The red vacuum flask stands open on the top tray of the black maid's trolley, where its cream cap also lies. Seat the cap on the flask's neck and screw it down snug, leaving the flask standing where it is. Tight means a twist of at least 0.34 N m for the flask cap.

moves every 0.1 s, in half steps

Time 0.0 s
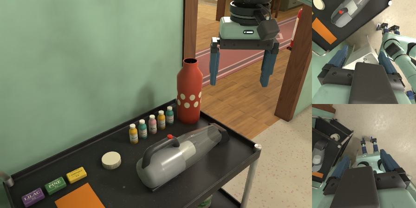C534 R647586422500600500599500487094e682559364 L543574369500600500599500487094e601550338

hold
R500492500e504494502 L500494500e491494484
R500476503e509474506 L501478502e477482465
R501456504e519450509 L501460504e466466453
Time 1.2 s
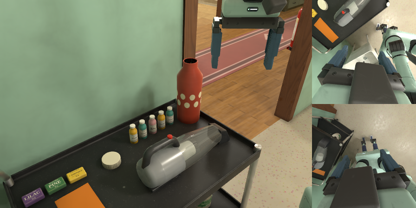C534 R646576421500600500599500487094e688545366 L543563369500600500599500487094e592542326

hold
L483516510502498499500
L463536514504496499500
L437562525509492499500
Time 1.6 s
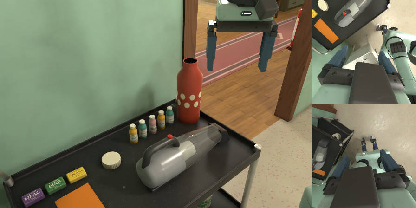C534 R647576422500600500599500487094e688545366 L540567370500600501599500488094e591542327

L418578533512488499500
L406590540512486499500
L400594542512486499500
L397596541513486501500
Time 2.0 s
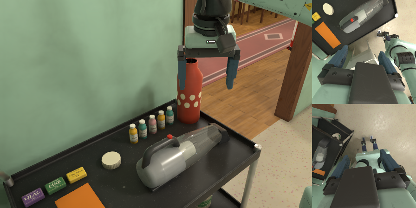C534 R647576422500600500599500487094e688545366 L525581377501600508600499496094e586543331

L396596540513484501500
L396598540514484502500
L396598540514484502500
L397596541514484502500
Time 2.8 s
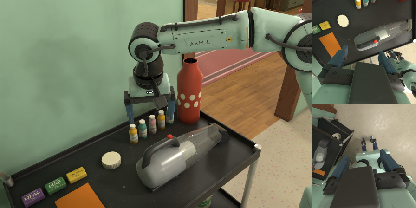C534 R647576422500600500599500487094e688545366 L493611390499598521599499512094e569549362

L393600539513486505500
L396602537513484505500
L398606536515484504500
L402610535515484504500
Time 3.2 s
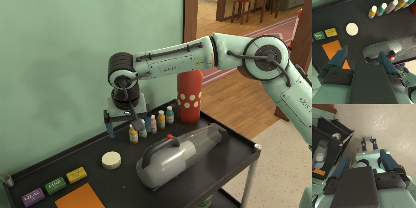C534 R646576422500600500599500487094e688545366 L476628395495596528598500520094e556563376

L408612533515486504500
L419606531512486504500
L431596527511488505500
L447578523510490503500
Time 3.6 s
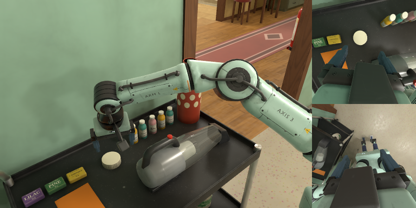C534 R646576422500600500599500487094e688545366 L464644400491594533596500527094e544578379

L462560515507492503500
L477536509
L488518504
hold
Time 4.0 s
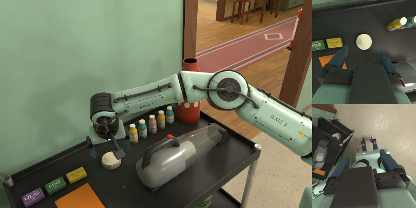C534 R646576422500600500599500487094e688545366 L460650401489593535595500530094e540584379

L500502503
hold
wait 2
L497518507501500502500
L494538516
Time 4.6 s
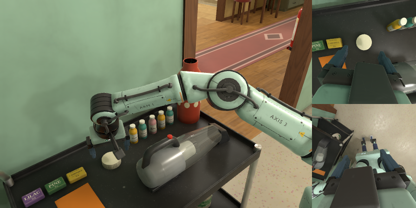C534 R647576422500600500599500487094e688545366 L460651402489593535595500530094e540585379

L491562526503500500500
L489574530
L489576530
L492568527
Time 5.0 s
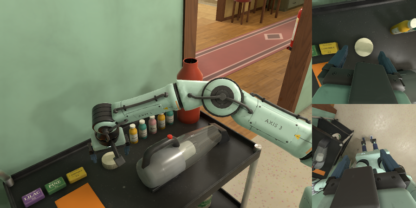C534 R646576422500600500599500487094e688545366 L458661406489593536595500530094e538591381

L493554522
L496540515501500502486
L497526510
hold
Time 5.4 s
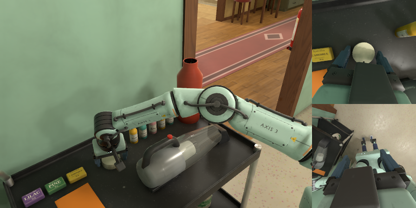C534 R646576422500600500599500487094e688545366 L457669409489592537595500530080e537596382

hold
L500502500
L500502500500500500460
L500502500500500500460
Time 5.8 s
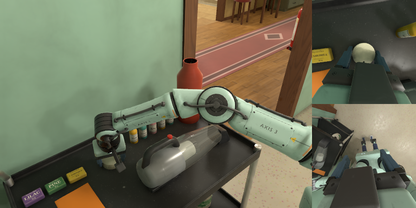C534 R647576422500600500599500487094e688545366 L457669409488592537595500530063e536596382

L500500500499500498490
L500500500499500498490
L500500500500500500490
hold
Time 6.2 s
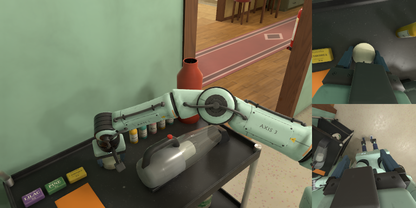C534 R646576422500600500599500487094e688545366 L457669409489592536596500530063e536597382

hold
hold
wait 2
L502476496
L504446492
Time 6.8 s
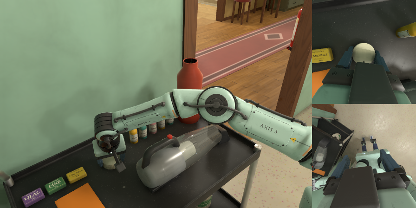C534 R646576422500600500599500487094e688545366 L457669409488592537595500530063e537596382

L509406491500494500500
L512378496499488498500
L517362503499480498500e541426506
L520356511499472498500e546426509
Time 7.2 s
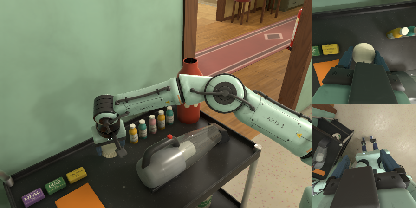C534 R647576422500600500599500487094e688545366 L459652409487592536594500535063e541586381

L520354515500466500500e550428509
L523356518500462500500e551434506
L527358525500462500500
L534360530500462500500
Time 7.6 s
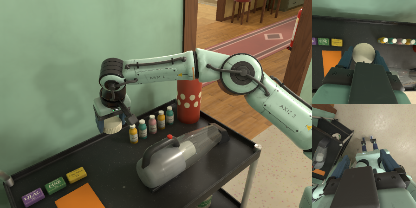C534 R647576422500600500599500487094e688545366 L462629411480592532585500552063e549575383

L546368544500462500500
L556380556500460500500
L573400568499460498500
L583418579500460500500
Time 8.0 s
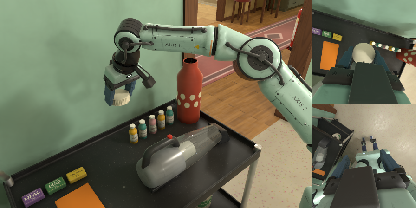C534 R647576422500600500599500487094e688545366 L471609419473593527572500570063e558567385

L594440588500462500500
L600460593500462500500e583470537
L605478597499462498500e583480544
L607488599499460498500e579492549
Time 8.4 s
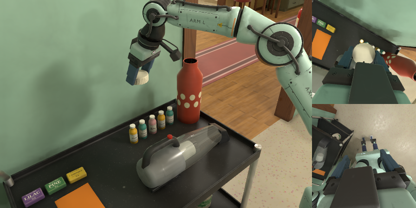C534 R647576422500600500599500487094e688545366 L486601434468593521555500583063e571561390

L608492600500460500500e576502552
L608494600500460500500
L608494600500462500500
L605494597500462500500
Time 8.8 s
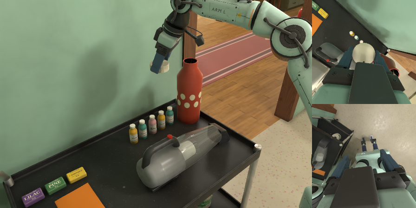C534 R647576422500600500599500487094e688545366 L503600450465593513536501593063e582562398

L598496590500464500500
L589496581500468500500
L571498565502474499500
L553500548502482499500
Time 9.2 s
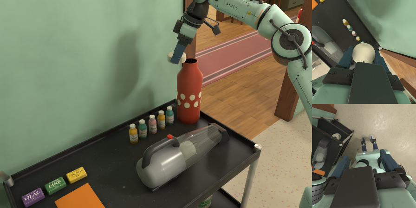C534 R647576422500600500599500487094e688545366 L518599463463593506518501598063e586569406

L532500529
L518502514500494500500
L506500505
hold
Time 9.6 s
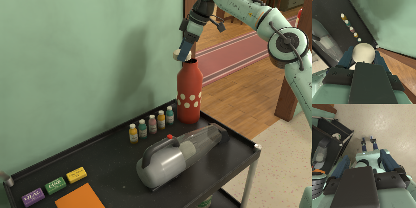C534 R647576422500600500599500487094e688545366 L522599467463593505513500599063e586572408

hold
hold
L513502508
L528504515
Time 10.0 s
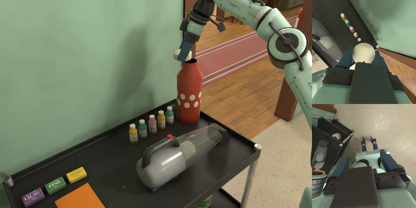C534 R646576422500600500599500487094e688545366 L523599468463593505513500599063e586572409

L539508521500502500500
L542510522
L534514517
L524516513
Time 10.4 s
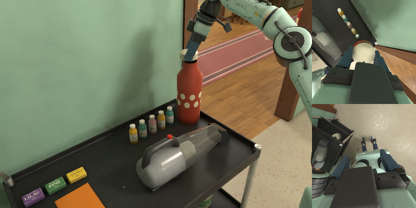C534 R647576422500600500599500487094e688545366 L529601471463593505514500599063e590572410

L513518505
L507516503
L503514500501500502500
L500512500
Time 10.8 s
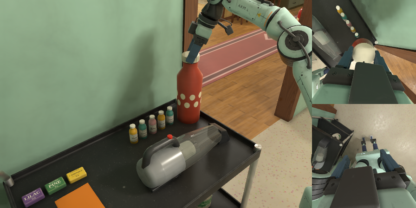C534 R647576422500600500599500487094e688545366 L530604471462593505514500599063e593571410

L500512500
L500510500
L500508500
hold
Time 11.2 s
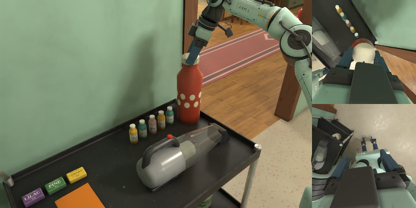C534 R646576422500600500599500487094e688545366 L530605471462592505514500599063e594570410

hold
hold
L500512500
L502520499
L500524500
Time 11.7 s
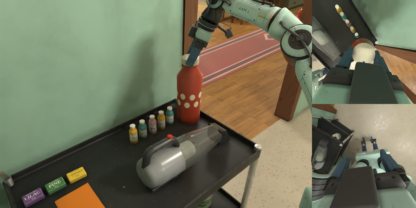C534 R646576422500600500599500487094e688545366 L530607471462592505514500599063e595570410

L500520503500502500500e512504506
L497516502500512500500e511500502
L498514504500526500500e511488492
L498516504502552499500e510468473
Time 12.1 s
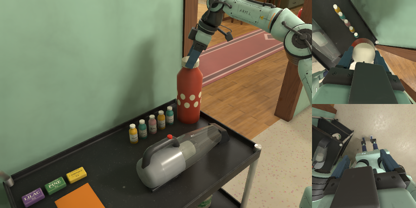C534 R647576421500600500599500487094e688545366 L530608471462592507519500598063e597570410

L499516506500574497500e504452458
L499516506500590497500
L500516507500598497500
L503516508500602497500
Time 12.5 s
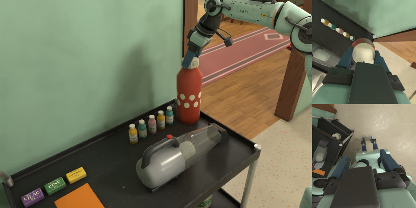C534 R647576421500600500599500487094e688545366 L530608472469592522558500581063e596562402

L503516508500602497500
L505516507500602497500
L505516507499602498500
L505516507499602498500
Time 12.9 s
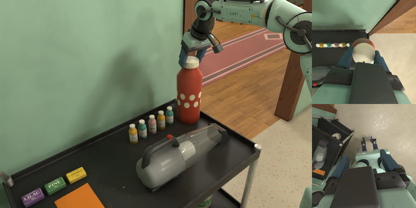C534 R647576421500600500599500487094e689545366 L530608472485592536592500538063e587557395

L506516505499602498500
L505516504499602498500
L504516502499600498500
L504516502499592498500
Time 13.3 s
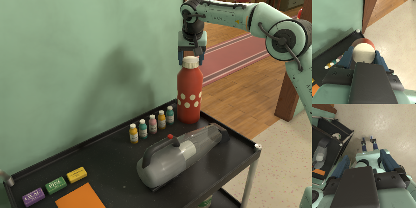C534 R647576421500600500599500487094e689545366 L531609472506592538599500484063e578561395

L503516500499582498500
L503516500499568498500
L501514502499556498500
L500510500499538498500
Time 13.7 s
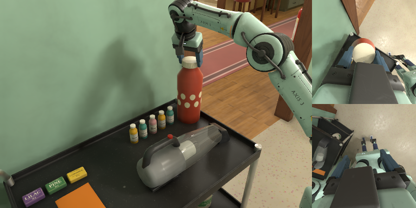C534 R647576421500600500599500487094e688545366 L532609472521592533585500447063e569570399

L499504498
L499502498
L499502498499502498523
hold
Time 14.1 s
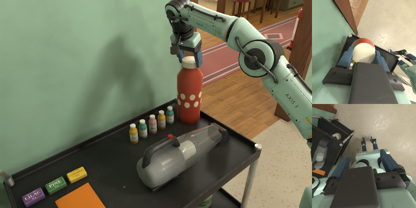C534 R647576422500600500599500487094e688545366 L532609472524592531579500439077e567574401

hold
hold
L500500500500496500500
L498502501500474500500
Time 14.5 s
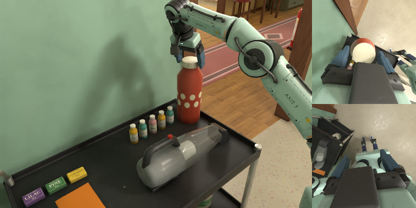C534 R647576422500600500599500487094e688545366 L532609472524592531580499440086e566574401

L497504500502446499500e555434474
L499504498504422499500
L498502497504404499500
L498500497507394500500
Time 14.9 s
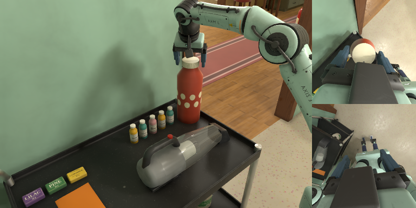C534 R647576422500600500599500487094e688545366 L531609472509591539598500479086e576563396

L495500496507388500500
L496500498508386501500
L496500498510386503500e581474494
L497500500509386506500
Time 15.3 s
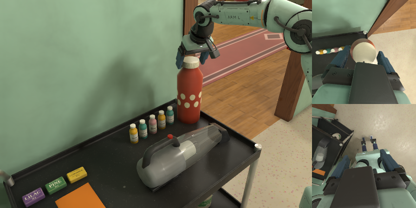C534 R646576422500600500599500487094e688545366 L531610472482590541592500540086e587554390

L497498500509386506500
L497494500507384507500
L498494497507384510500
L499496498505384511500
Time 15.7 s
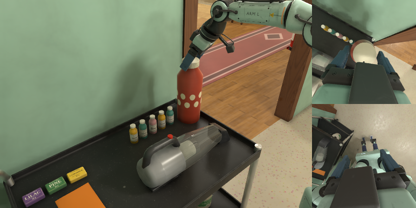C534 R647576422500600500599500487094e688545366 L530609471457587524550500587086e602558399

L500500497503384510500
L499500498503392510500
L500502497501408509500
L500502497500422507500
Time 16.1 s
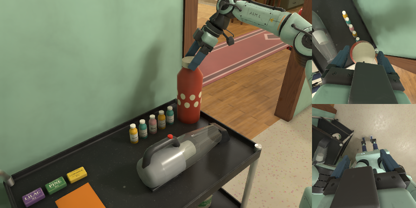C534 R647576422500600500599500487094e688545366 L530609471446584497494500600086e605573412

L502502499499432506500
L500504497498450504500
hold
R500500500 L500504497500488500500
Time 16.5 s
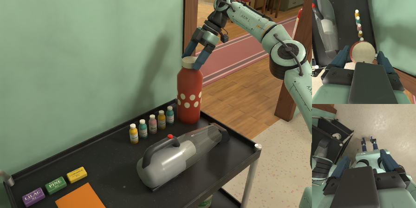C534 R646576422500600500599500487094e688545366 L530609471447583482468501595086e593584418

hold
hold
hold
L498500501501502502490
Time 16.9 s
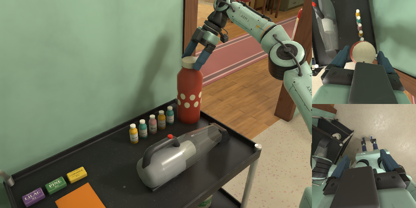C534 R647576422500600500599500487094e688545366 L530609471448583482468501595086e592584418

L500498500501502502460
L500498500501500502460
L500498500500500500460
L500498500500500500490
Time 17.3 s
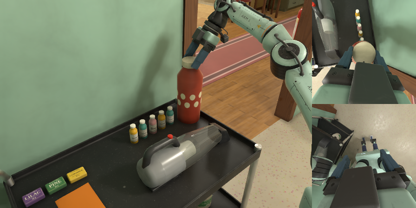C534 R647576422500600500599500487094e688545366 L530609471447583482468500595063e593584418

L500498500500500500490
L500500500501500502490
L498504501501502502500
L498506501500512500500
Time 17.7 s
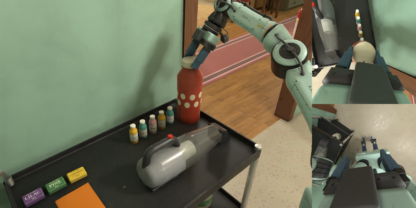C534 R647576422500600500599500487094e688545366 L530609471447583482469500595063e594584418

L495510503500526500500e561472493
L495510503500550500500e590448478
L496512505500574500500e598426458
L497512507500590500500e581410438
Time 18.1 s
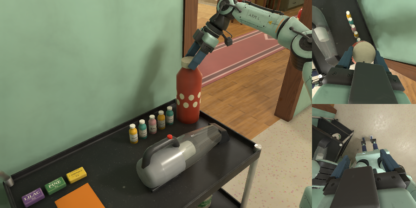C534 R647576422500600500599500487094e689545366 L529609471444583497496500600063e604577415

L500514507500598500500e548404422
L502514506500600500500e512402413
L503514505500600500500
L505516507499600498500
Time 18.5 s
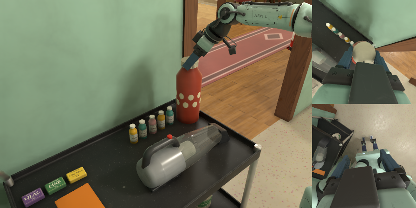C534 R647576421500600500599500487094e689545366 L529609472450582527548500588063e609561402

L505516507499600498500
L506518505499600498500
L507520507499602498500
L507520507499602498500
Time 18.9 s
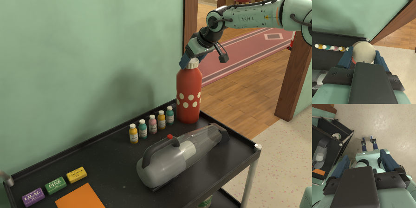C534 R647576421500600500599500487094e689545366 L530609473471582549586500550063e594551387

L508520504499602498500
L508520504497600500500
L507520503497600500500
L507520503497600500500
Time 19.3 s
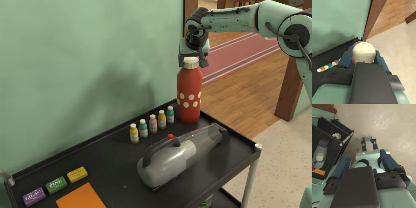C534 R647576421500600500599500487094e689545366 L531609473501582557600500498063e580552382

L507520503497600500500
L506520501497592500500
L506522501498582501500
L506522501498568501500
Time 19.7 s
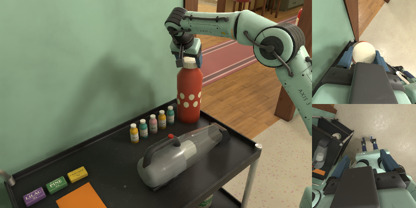C534 R647576421500600500599500487094e689545366 L532610473527582550588500452063e571562391

L504522499498556501500
L502522499498538501500
hold
hold
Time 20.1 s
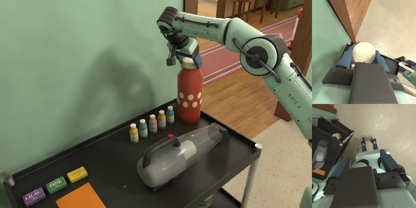C534 R647576421500600500599500487094e689545366 L532610473536582544577500436063e565570396

hold
hold
L497512500
L498502497
L497500495
